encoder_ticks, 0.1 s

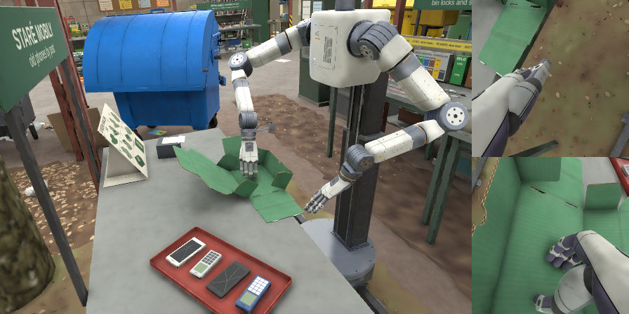R joints 68 21 -116 88 59 -33 16, 440 -15 825, -8 -21 -97, 36 91 -22, 52, tips 15 14 125, 21 81 125, 4 80 125, -13 81 122, -28 83 109. L joints -38 30 6 114 39 -54 -27, 252 328 798, -20 11 -97, -85 48 23, 28, tips 55 -104 74, 26 -141 100, 4 -153 102, -17 -142 101, -39 -120 88. Torso joints 850. Base. Camera 865 1117 1499, -26 -85 -45, -94 32 -6
2818,2286,723,3046,2721,1669,2227,52,15,14,125,21,81,125,4,80,125,-13,81,122,-28,83,109,1619,2395,2114,3341,2495,1430,1742,28,55,-104,74,26,-141,100,4,-153,102,-17,-142,101,-39,-120,88,850,0,0,2048

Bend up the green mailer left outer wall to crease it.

2815,2278,716,3035,2730,1662,2220,54,15,13,125,22,85,126,4,80,125,-13,81,122,-27,83,109,1678,2367,2097,3294,2482,1437,1741,28,55,-104,74,27,-144,96,4,-153,101,-17,-145,97,-40,-123,85,850,0,0,2048
